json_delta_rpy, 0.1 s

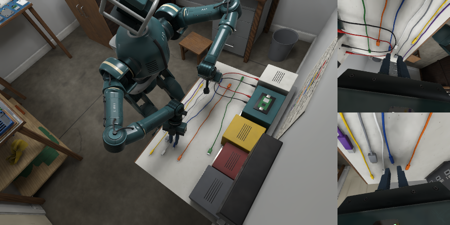R 369 -267 53, 13 -45 -88, 96 28 0, 19. L 368 120 128, -6 46 -88, -99 -13 0, 19. Base. Camera 672 -477 982, -40 31 -86, 80 59 -15

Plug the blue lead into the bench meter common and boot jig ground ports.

{"right": {"position": {"x": 0.2, "y": 0.3, "z": -2.9}, "rotation": {"roll": 0.0, "pitch": 0.2, "yaw": 0.3}}}
